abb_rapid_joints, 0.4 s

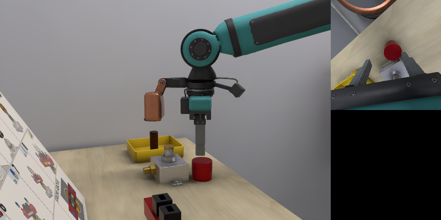R joints 46 -16 122 0 74 0, 350 -305 76, -1 0 -100, 72 69 -1, 72. Camera 873 198 301, -63 -75 -19, -77 64 -2
MoveAbsJ [46.4,-16.1,121.7,-0.4,74.5,0.1], vmax, fine, tool0;
g_MoveTo 72.3;

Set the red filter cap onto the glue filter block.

MoveAbsJ [43.8,-16.4,121.9,-0.3,74.6,0.0], vmax, fine, tool0;
